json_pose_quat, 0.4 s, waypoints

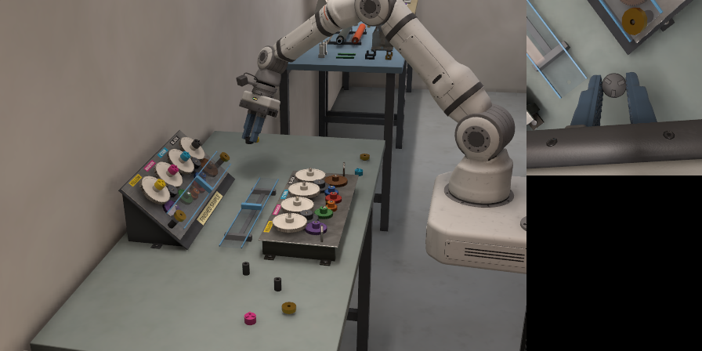R 689 -118 128, 22 38 -90, 87 -49 1, 23. Base. Camera 105 1619 823, 28 -87 -41, -96 -29 -3
{"arm": {"position": [0.689, -0.118, 0.128], "rotation": [0.110, -0.842, -0.492, -0.195], "gripper": 0.023}, "base": [0.000, 0.000, 0.000]}

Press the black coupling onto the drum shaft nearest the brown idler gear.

{"arm": {"position": [0.563, -0.063, 0.127], "rotation": [0.153, -0.712, -0.665, -0.165], "gripper": 0.000}}
